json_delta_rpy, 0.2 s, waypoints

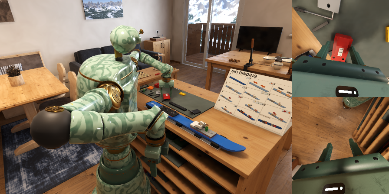R 282 -371 129, 0 0 -100, 17 98 0, 54. L 312 426 44, -1 0 -100, 99 10 -2, 62. Base. Camera 321 -848 653, -12 89 -44, 99 11 -4

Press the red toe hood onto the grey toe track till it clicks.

{"right": {"position": {"x": 0.2, "y": -0.3, "z": -0.2}}, "left": {"position": {"x": -0.6, "y": 0.7, "z": -1.9}, "rotation": {"roll": 0.0, "pitch": -0.1, "yaw": 0.0}}, "base": {"forward": -0.1, "left": 0.0, "turn_left": 0.0}}
